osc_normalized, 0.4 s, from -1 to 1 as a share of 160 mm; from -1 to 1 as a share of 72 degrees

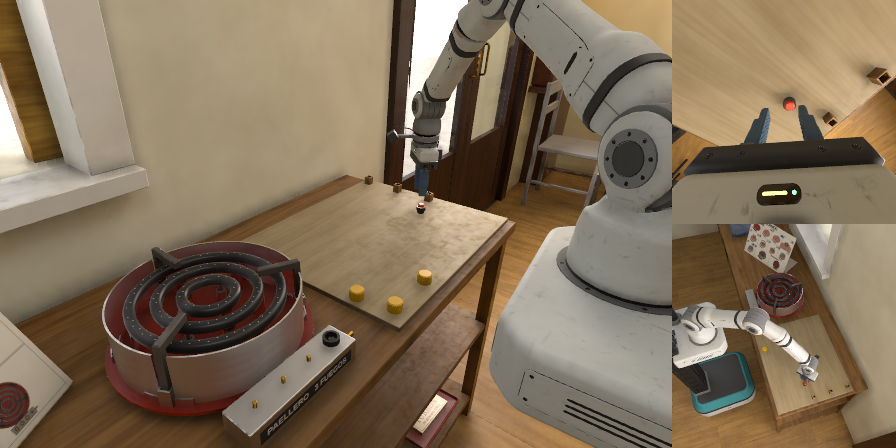R 541 -415 91, 0 1 -100, 64 -77 -1, 41. Base. Camera 96 593 535, 52 -72 -46, -81 -59 0

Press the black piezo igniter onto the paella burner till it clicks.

[0.006, -0.052, -0.085, 0.003, 0.000, -0.010, 0.26, 0.000, 0.000, 0.000]
